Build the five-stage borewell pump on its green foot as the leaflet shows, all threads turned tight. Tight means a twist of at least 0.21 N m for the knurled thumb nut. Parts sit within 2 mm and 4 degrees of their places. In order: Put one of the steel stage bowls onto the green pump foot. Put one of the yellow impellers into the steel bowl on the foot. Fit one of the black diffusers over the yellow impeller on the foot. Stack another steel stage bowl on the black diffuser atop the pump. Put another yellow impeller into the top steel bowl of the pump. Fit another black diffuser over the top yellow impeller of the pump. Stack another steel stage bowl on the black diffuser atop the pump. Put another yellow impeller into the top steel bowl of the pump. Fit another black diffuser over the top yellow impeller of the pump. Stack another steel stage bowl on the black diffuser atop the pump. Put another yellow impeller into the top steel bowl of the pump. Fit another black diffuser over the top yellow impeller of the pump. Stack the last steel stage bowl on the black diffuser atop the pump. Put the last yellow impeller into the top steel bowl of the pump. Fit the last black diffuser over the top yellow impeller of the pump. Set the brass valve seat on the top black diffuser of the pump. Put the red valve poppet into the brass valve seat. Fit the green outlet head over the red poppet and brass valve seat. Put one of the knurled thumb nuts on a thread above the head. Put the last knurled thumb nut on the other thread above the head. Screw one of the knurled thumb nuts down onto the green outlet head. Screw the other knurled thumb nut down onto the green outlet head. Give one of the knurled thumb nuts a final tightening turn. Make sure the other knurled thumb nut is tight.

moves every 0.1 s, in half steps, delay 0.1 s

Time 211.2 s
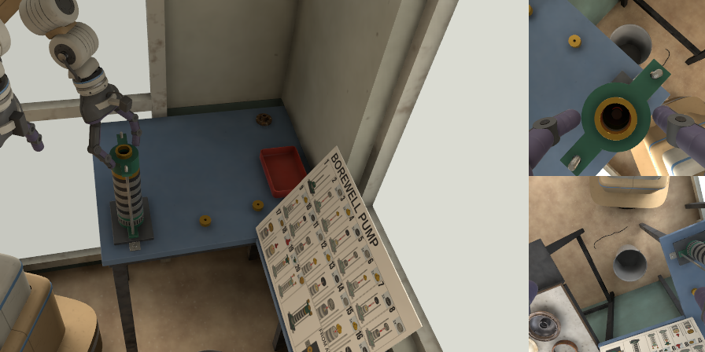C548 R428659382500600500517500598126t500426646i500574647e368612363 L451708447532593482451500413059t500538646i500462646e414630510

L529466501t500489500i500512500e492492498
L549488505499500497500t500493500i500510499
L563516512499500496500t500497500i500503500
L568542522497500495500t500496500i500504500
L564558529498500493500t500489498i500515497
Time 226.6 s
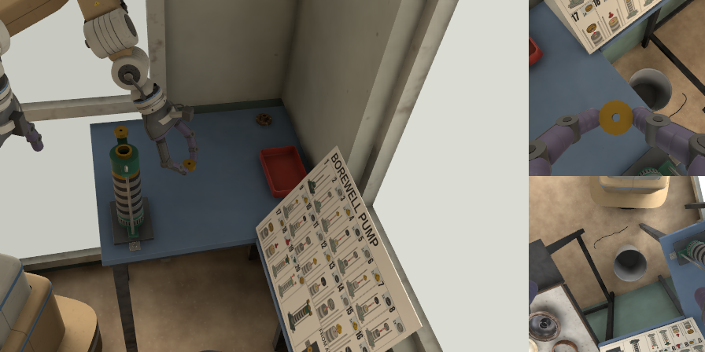C548 R428659382500600500517500598126t500426646i500574647e368612363 L480711446547586481462500408022t500519645i500480646e423640507

L424426469
L418438467e468450481
L417464464e468450477
L421492466e476462475
L441516474e494484479
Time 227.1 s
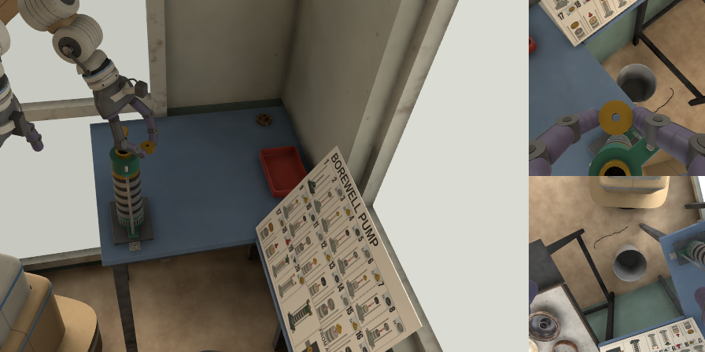C548 R427659382500600500517500598126t500426646i500574647e368612363 L460697438548586481462501408022t500519645i500480646e415627502

L461526485e505498485
L482518492499502502500t500492498i500513496e507504492
L493504496499502502500t500495499i500508498
L496498499t500496499i500507498
hold
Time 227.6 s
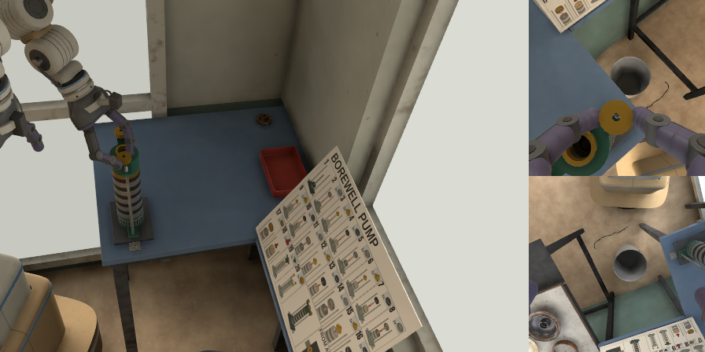C548 R428659382500600500517500598126t500426646i500574647e368612363 L453701436547586481461500408023t500519646i500480646e416627500

hold
hold
L499498497
L501500496
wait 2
L496496499
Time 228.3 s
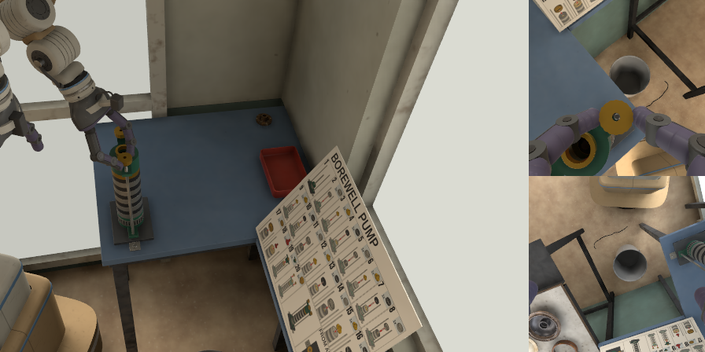C548 R428659382500600500517500598126t500426646i500574647e368612363 L454702435546587481461500408023t500520646i500480647e416627500

hold
L496498499
L499502497
L499504497
L499508497
L496510499
L496510499
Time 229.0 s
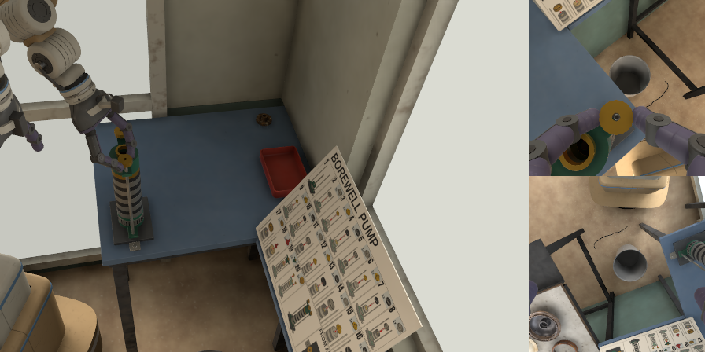C548 R428659382500600500517500598126t500426646i500574647e368612363 L454704435546587481461500408023t500520646i500480647e417628499

L496510499
L496510499
L496506499
hold
L496498499i500507498
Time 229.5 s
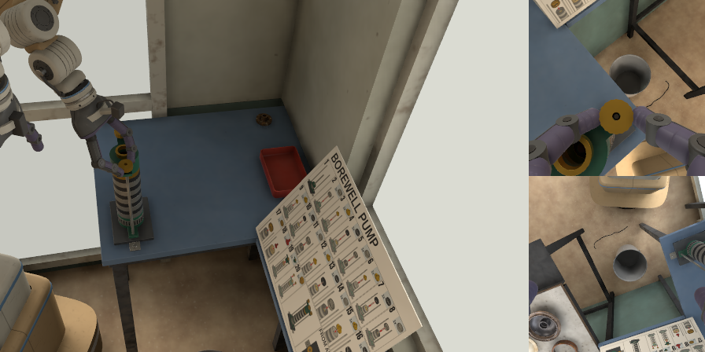C548 R428659382500600500517500598126t500426646i500574647e368612363 L454707435546586481461500408023t500520646i500480646e418629499

Lt500494498i500509497
Lt500493498i500510497
Lt500496499i500506499
Lt500499500i500501500
Lt500502500i500498500
Lt500504500i500496500
Lt500504500i500496500
L499496497t500503500
Lt500502500
hold
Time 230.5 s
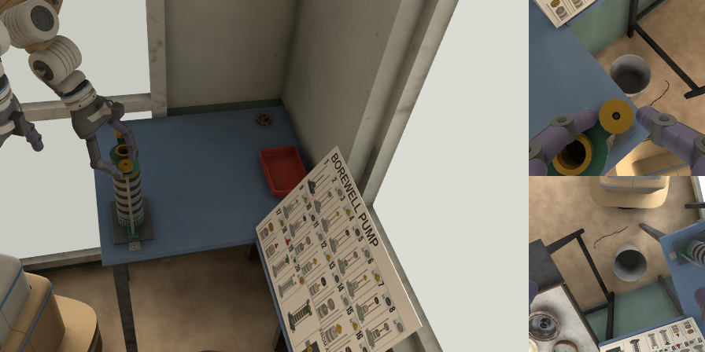C548 R428659382500600500517500598126t500426646i500574647e368612363 L454707435546587481461500408033t500525646i500475647e418629499

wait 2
L498494499504500506500
L501490498509500518500
L503486497512500529500
L503486497513500532500
L501488498513500532500
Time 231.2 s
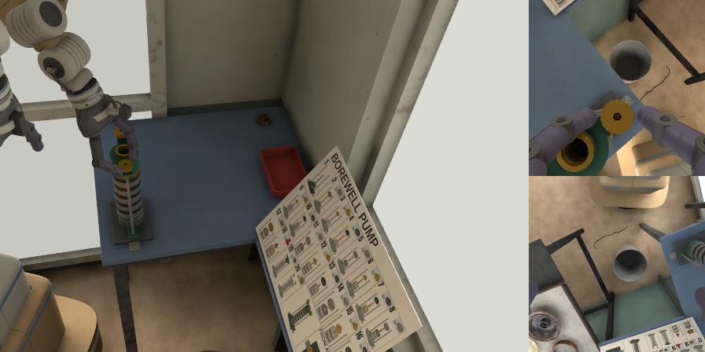C548 R428659382500600500517500598126t500426646i500574647e368612363 L454705435532594487461500408033t500525646i500475647e419629495

L501492498515500532500e504492449
L501496496515500532500e500488437
L501496496513500530500
L501496496509480524500e497496438
L501498498504438512500
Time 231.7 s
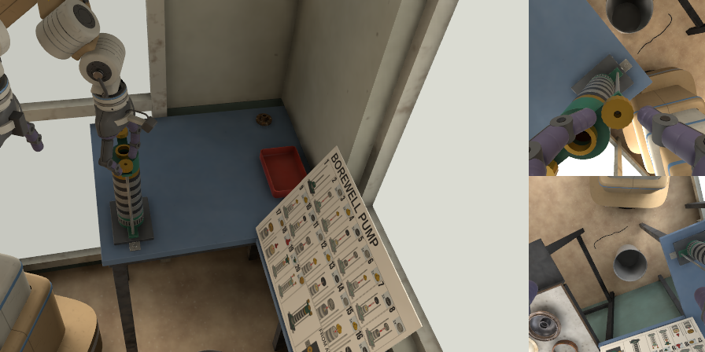C548 R428659381500600500517500598126t500426646i500574647e368612363 L454704435503600499463500407033t500525646i500475647e419626479

L498496499501408503500e500500487
L497498501500396500500e499500496
L497498501501398498500e501502498
L496498499501398498500e501502498
L496496499500396500500
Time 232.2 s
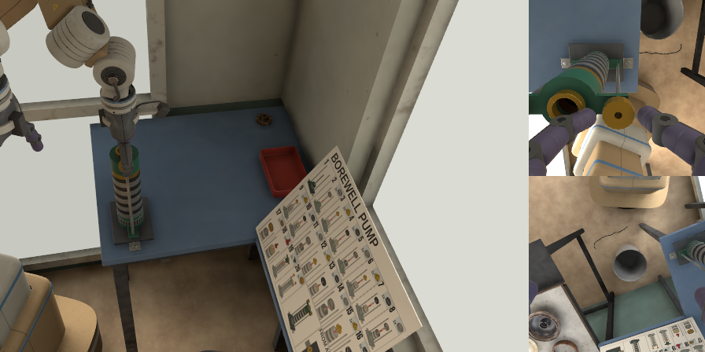C548 R427659382500600500517500598126t500426646i500574647e368612363 L455704435500600500548500412033t500525646i500475647e419626478

L498498499500396500500e503502497
L498498499500396500500
L496498499500396500500e499500496
L496498499500394500500
L496496499501398498500e501502496
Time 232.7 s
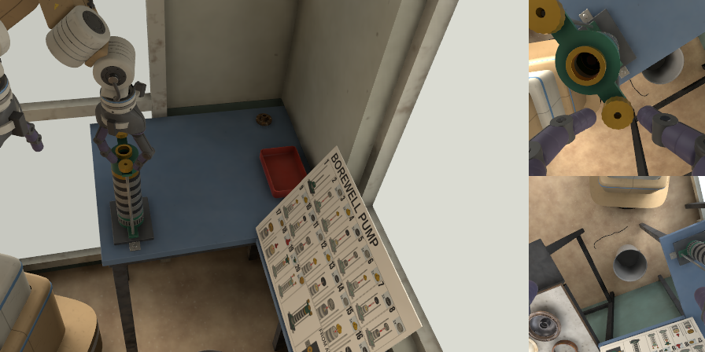C548 R428659382500600500517500598126t500426646i500574647e368612363 L454704435500600500600500492033t500525646i500475647e420627478

L498498499500398500500e497498495
L498498499500396500500
L498498499500396500500e501502496
L496498499500396500500e499498496
L496496499500398500500e501500496
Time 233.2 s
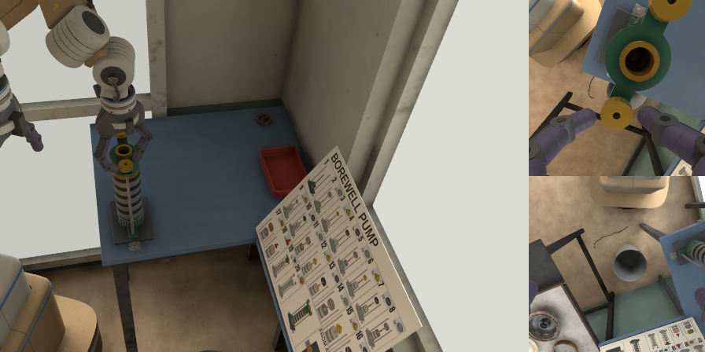C548 R428659382500600500517500598126t500426646i500574647e368612363 L455704435500600500562500578033t500525646i500475647e419627478

L498498499500396500500e501502496
L498498499500396500500e503504497
L496496499500396500500e501502498
L496498499500394500500e501502498
L496498499500396500500e501502498
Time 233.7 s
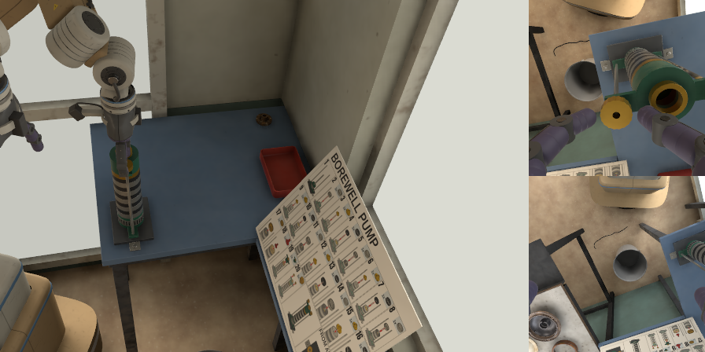C548 R428659382500600500517500598126t500426646i500574647e368612363 L454704435500600500469500595033t500525646i500475647e419627478

L498498499500396500500e501500498
L498498499501396498500
L496496499501418498500e506508500
L498498499500458500500
hold
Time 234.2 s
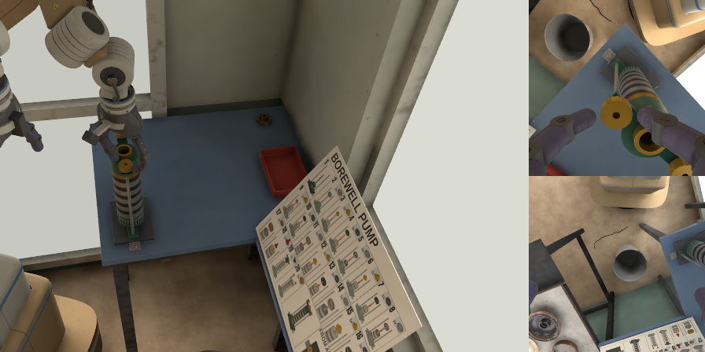C548 R428659382500600500517500598126t500426646i500574647e368612363 L454704435500600500408500538033t500525646i500475647e420627478

hold
L496496499
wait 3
L496496501
hold
hold
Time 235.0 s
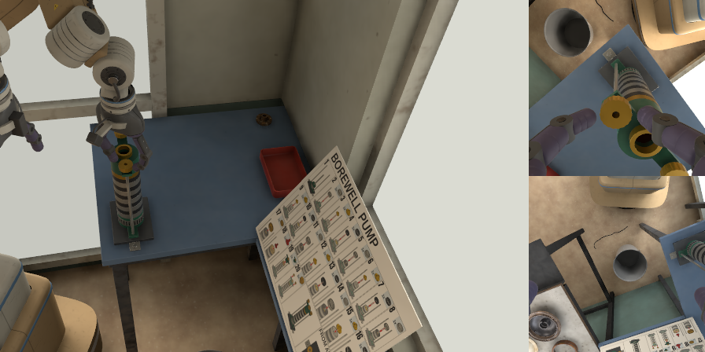C548 R428659382500600500517500598126t500426646i500574647e368612363 L454704435500600500407500537033t500525646i500475647e420627478

hold
L498506499t500495500i500506500
L497512501
L496508501t500495500i500506500
Lt500495500i500501500
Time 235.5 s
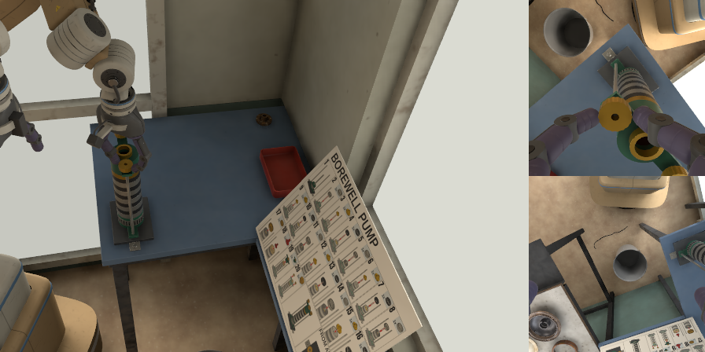C548 R428659382500600500517500598126t500426646i500574647e368612363 L454706435500600500407500537025t500520646i500478647e421628479

Lt500495500
L496498499500508500500t500498499i500506498
L498498499500544500500t500494497i500514495
L498498499500586500500t500490495i500521492
L496498499500606500500t500487495i500522492e485484493
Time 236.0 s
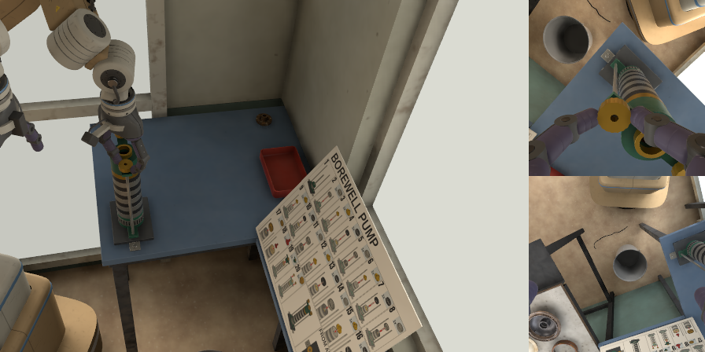C548 R428659382500600500517500598126t500426646i500574647e368612363 L454706435500600500425500566022t500518646i500479647e420627479

L496496499500606500500
L496496501500606500500
L494496500500608500500
L494496498500606500500
L494496500500608500500e500500494
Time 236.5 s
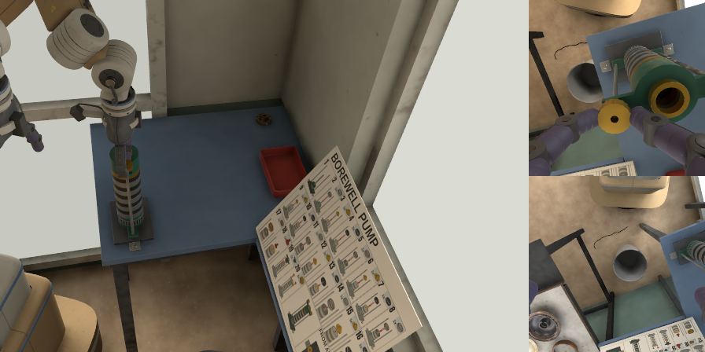C548 R428659382500600500517500598126t500426646i500574647e368612363 L455706435500600500516500599021t500518646i500480647e416623477

L494496500500608500500e507506498
L494498500500606500500
L494496500502606501500e502502494
L493496502502606501500
L493498502500606500500e501502496
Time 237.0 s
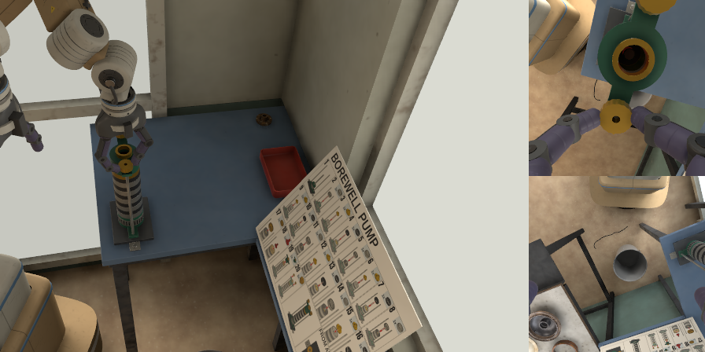C548 R428659381500600500517500598126t500426646i500574647e368612363 L455706435500600500588500547021t500519646i500481647e416623477

L493496502500608500500e504506499
L495496503500606500500
L495498503502606501500i500518493e502502494
L495496503502606501500e507506498
L497496503500606500500
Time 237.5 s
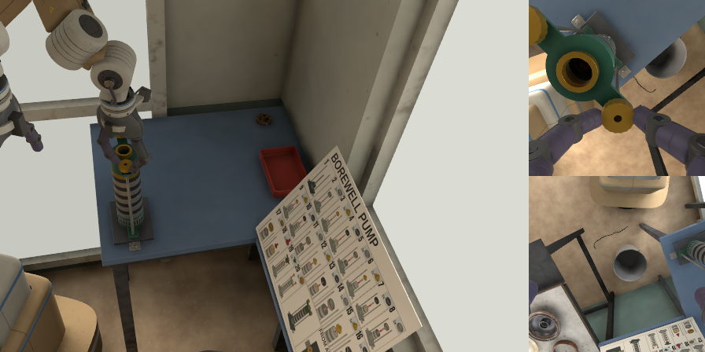C548 R427659381500600500517500598126t500426646i500574647e368612363 L454706435500600500581500442021t500520646i500482646e416624477

L497498503500610500500e501500498
L495496503500606500500e503504497
L497496503500608500500e503504497
L497496503500606500500e503502497
L497496501500608500500e503502497
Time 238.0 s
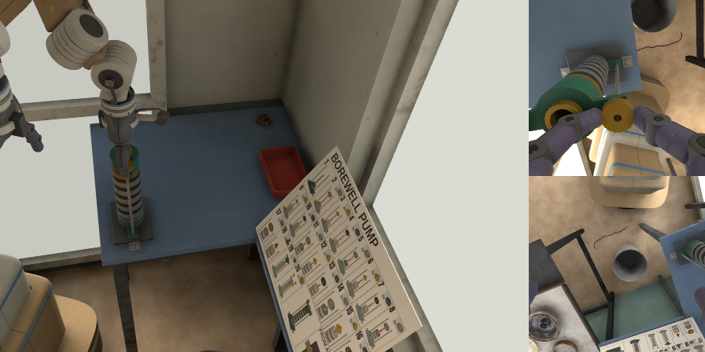C548 R428659381500600500517500598126t500426646i500574647e368612363 L454706435500600500502500400021t500520646i500482646e416623477

L497496501500608500500
L496496501500606500500e501502496
L496496501501600498500
L497496501500564500500
hold
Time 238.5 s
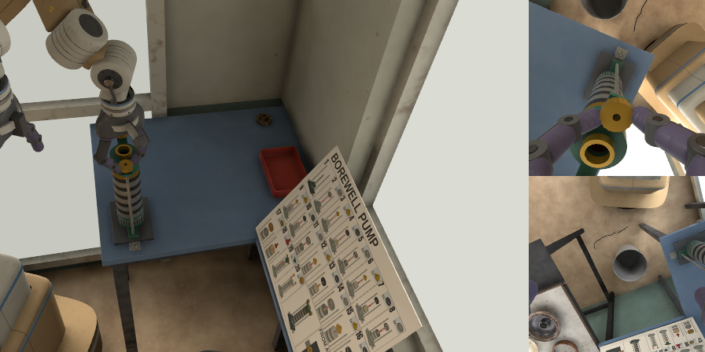C548 R428659381500600500517500598126t500426646i500574647e368612363 L454706435500600500418500443021t500519646i500481647e415623477

hold
hold
L496494501t500493497i500509497
L496490499t500499500i500501500
Lt500502500i500498500
L498494499501492498500t500504500i500497500
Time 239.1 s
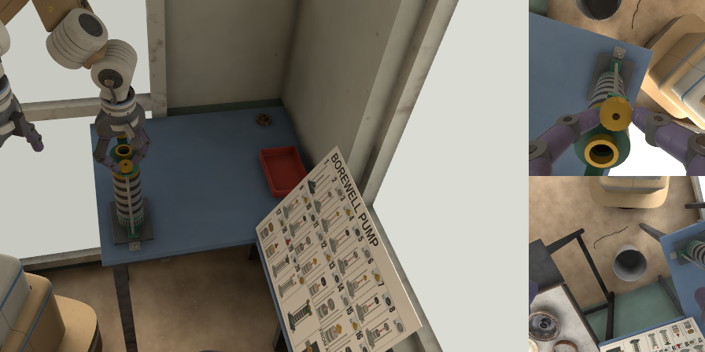C548 R428659382500600500517500598126t500426646i500574647e368612363 L454705435500600500417500444025t500520646i500479647e415622477

L498496499500456500500t500505499i500496499
L498498499500416500500t500503500
L498498499500398500500i500498500
L498498499500398500500
L496498499500398500500
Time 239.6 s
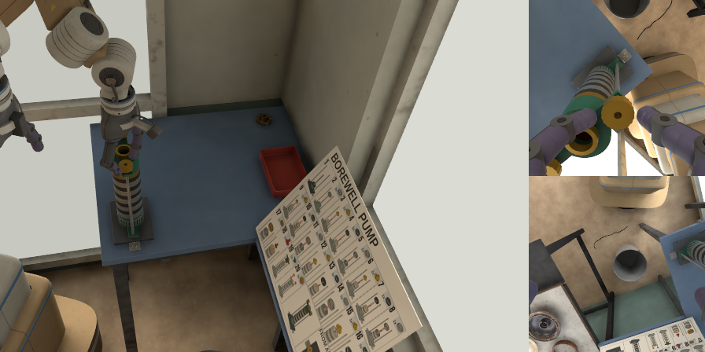C548 R428659382500600500517500598126t500426646i500574647e368612363 L454705435500600500475500403033t500525646i500475647e418625478

L496498499500396500500
L496498499500396500500e508508496
L498498499502396501500e501500492
L496496499502396501500
L496498499501396498500e500500494
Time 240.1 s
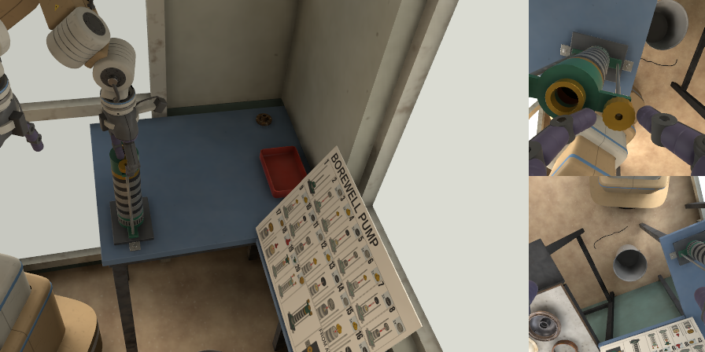C548 R427659382500600500517500598126t500426646i500574647e368612363 L454705435500600500568500426033t500525646i500475647e420627479

L498498499500396500500
L496496499500398500500e499500496
L496498499500396500500e497498495
L496498499500396500500
L498498499500396500500e503504497
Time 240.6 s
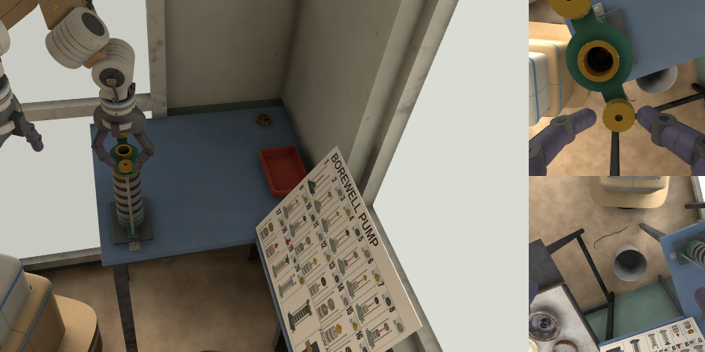C548 R427659382500600500517500598126t500426646i500574647e368612363 L454705435500600500599500516033t500525646i500475647e420628479

L498498499500396500500
L496496499500394500500e499498496
L496496499500396500500e497498495
L496496499500396500500e499500496
L498498499500396500500e501500496
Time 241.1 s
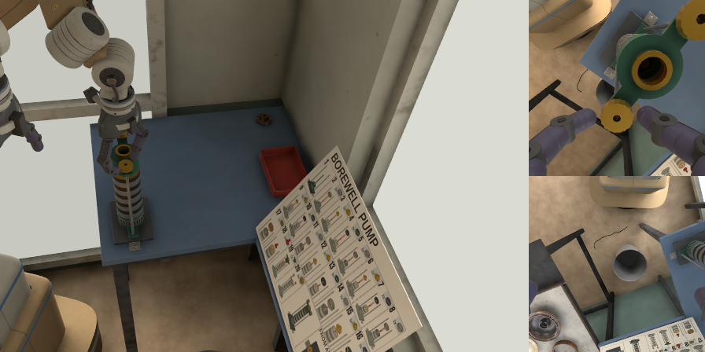C548 R427659382500600500517500598126t500426646i500574647e368612363 L454705435500600500550500587033t500525646i500475647e419627479

L498498499500398500500e503502497
L498498499500398500500e501502496
L498498499500396500500e501502496
L496498499500394500500e501502498
L496498499500396500500e501502498
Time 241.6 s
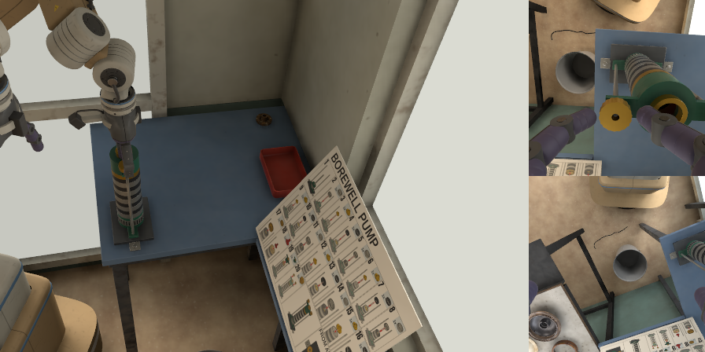C548 R428659382500600500517500598126t500426646i500574647e368612363 L454705435500600500447500585033t500525646i500475647e419627478

L497498501501402498500t500494500i500506500e503502499
L498500499501438498500
L496504499t500494500i500506500
Lt500499499i500502499
L498500499500508500500t500495498i500509497
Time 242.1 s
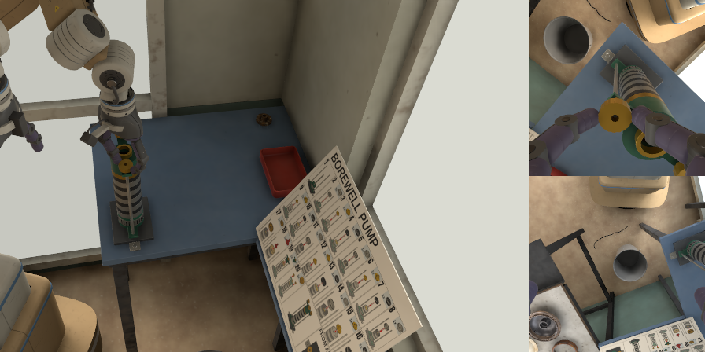C548 R428659382500600500517500598126t500426646i500574647e368612363 L454706435500600501414500551025t500520646i500478647e420628479

L498498499500546500500t500490496i500517494
L496498499500586500500t500486495i500521492
L496498499500604500500e484486492
L496498499500606500500
L496498499500608500500
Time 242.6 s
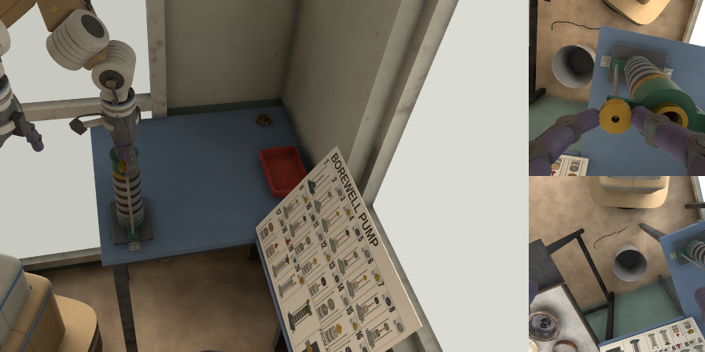C548 R428659382500600500517500598126t500426646i500574647e368612363 L454706435500600500471500596022t500518646i500480646e417625478

L496498499500608500500
L496498499500608500500e503500497
L494498500502606501500
L494498500502606501500e503504497
L494496500500608500500
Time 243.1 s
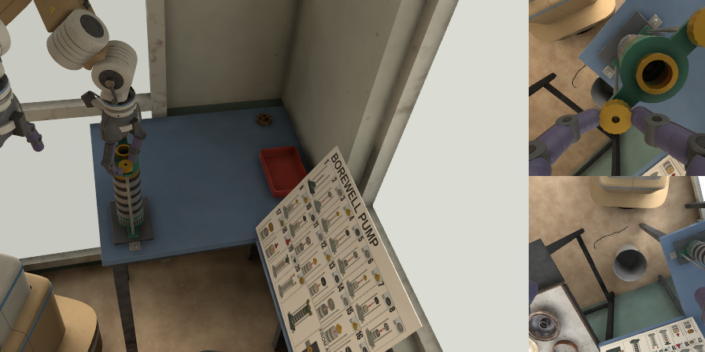C548 R428659381500600500517500598126t500426646i500574647e368612363 L455706435500600500567500574022t500519646i500480646e416624477

L496498501500606500500e503504499
L494498500500608500500e506506496
L494498500502606501500e506504496
L496498501500606500500
L496498501500606500500e501502496
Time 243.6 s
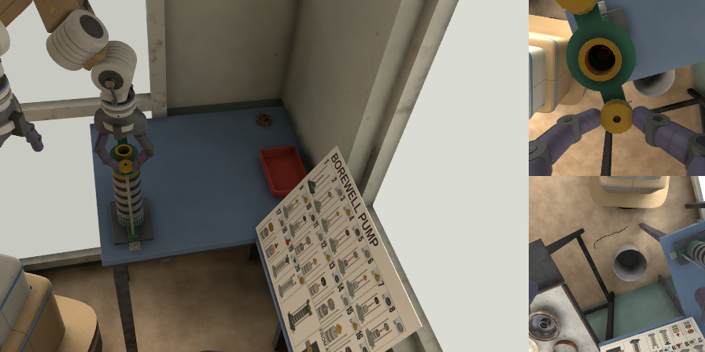C548 R428659381500600500517500598126t500426646i500574647e368612363 L455706435500600500599500484022t500519646i500481646e416623477

L495496503500608500500e505506497
L495498503500606500500
L496498501500606500500e503502497
L496496501502608501500
L497498501500606500500e504504495
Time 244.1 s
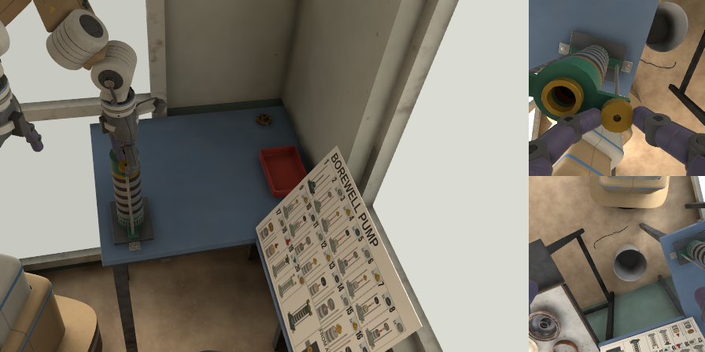C548 R428659382500600500517500598126t500426646i500574647e368612363 L454706435500600500537500407022t500520646i500481646e415623477

L496498501500608500500e508508501
L496496501500606500500
L497496501500608500500e501502496
L497498501501608498500e506506500
L496498501500608500500
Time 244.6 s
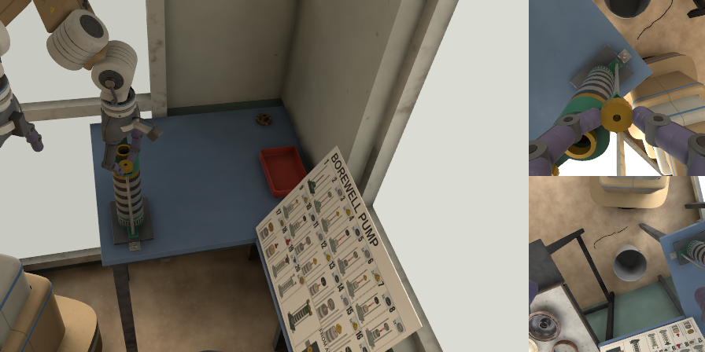C548 R428659381500600500517500598126t500426646i500574647e368612363 L454706435500600500440500420022t500520646i500481646e416624477

L496496501500598500500
L496496501500562500500
L496496501500522500500
hold
hold
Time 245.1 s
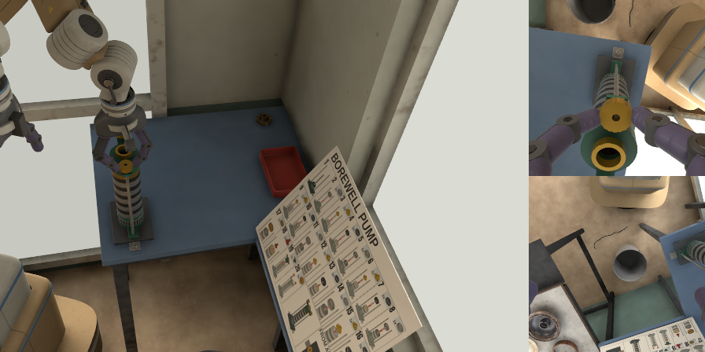C548 R428659381500600500517500598126t500426646i500574647e368612363 L454706435500600500410500457022t500519646i500481646e414622477

L498494499t500490496i500514495
L498492499t500496499i500505499
L496492501t500501500i500499500
L496492501500492500500t500503500i500497500
L498494499500456500500t500504499i500496499
L498498499500414500500t500503500
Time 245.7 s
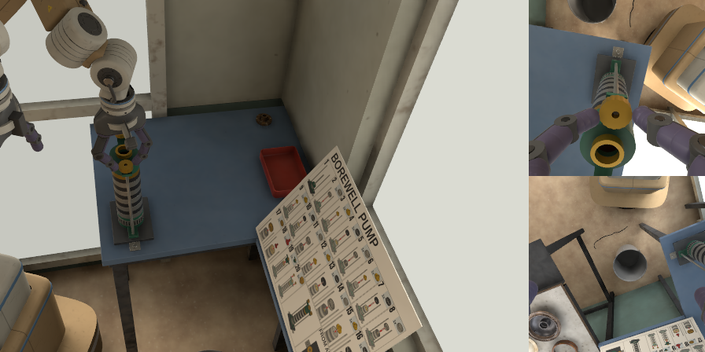C548 R427659382500600500517500598126t500426646i500574647e368612363 L454705435500600500417500444028t500522646i500477647e415622477

L498498499500396500500t500502500i500498500
L498498499501394498500t500501500
L496498499502396501500t500501500
L496498499502394501500
L498498499500392500500e513512498
